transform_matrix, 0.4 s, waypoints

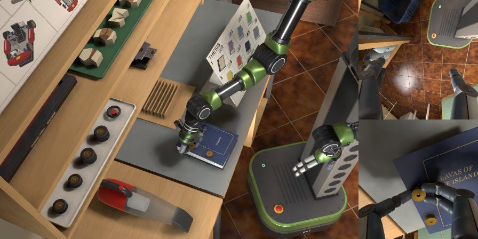R 572 7 49, -5 -4 -100, -81 -58 7, 17, tips 0 -19 128, 12 14 130, -12 15 130. L 137 223 73, 28 1 -96, -96 -3 -28, 126, tips 0 75 145, 12 -74 147, -12 -74 147. Base. Camera 670 799 1485, -4 -55 -84, -98 19 -8
right matrix: 0.585 -0.809 -0.055 0.572 -0.811 -0.584 -0.036 0.007 -0.003 0.066 -0.998 0.049; gripper: 0.017; thumb: 0.000 -0.019 0.128; index: 0.012 0.014 0.130; middle: -0.012 0.015 0.130
left matrix: 0.032 -0.960 0.277 0.137 -0.999 -0.031 0.010 0.223 -0.001 -0.278 -0.961 0.073; gripper: 0.126; thumb: 0.000 0.075 0.145; index: 0.012 -0.074 0.147; middle: -0.012 -0.074 0.147
base: 0.000 0.000 0.000

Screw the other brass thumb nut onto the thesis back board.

right matrix: 0.961 -0.276 -0.010 0.571 -0.276 -0.961 -0.031 0.009 -0.001 0.032 -0.999 0.055; gripper: 0.039; thumb: 0.000 -0.030 0.129; index: 0.012 0.027 0.130; middle: -0.012 0.027 0.130
left matrix: 0.032 -0.960 0.277 0.137 -0.999 -0.031 0.011 0.223 -0.002 -0.278 -0.961 0.073
